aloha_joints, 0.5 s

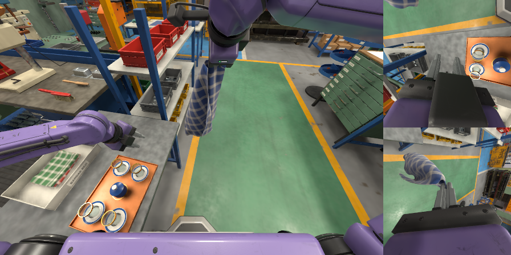R joints 156 27 69 101 80 91 -48, 489 -60 1396, 70 -1 -71, 71 -1 71, 3. L joints 169 67 14 138 -70 -57 -50, 433 226 1093, 40 -24 -88, -75 46 -47, 33. Torso joints 831. Base. Head 0 50. Camera 127 0 1543, 64 0 -77, 0 -100 0
[2.945, 1.175, 0.243, 2.406, -1.224, -0.995, -0.866, 0.35, 2.728, 0.469, 1.204, 1.759, 1.394, 1.596, -0.843, 0.03, 0.831, 0.000, 0.000, 0.000, 0.002, 0.872]

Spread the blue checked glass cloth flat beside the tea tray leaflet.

[2.937, 1.173, 0.247, 2.401, -1.224, -0.991, -0.870, 0.35, 2.724, 0.464, 1.203, 1.754, 1.393, 1.594, -0.843, 0.05, 0.831, -0.144, -0.001, 0.008, 0.003, 0.872]
